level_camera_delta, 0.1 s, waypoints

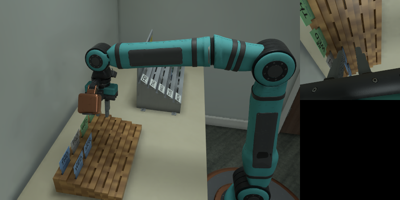R -156 614 773, -1 99 -12, 99 -1 -16, 24. Base. Camera 812, 2 58 82, 100 -4 0

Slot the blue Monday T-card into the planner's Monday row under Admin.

R460521441499500502500 B500500500
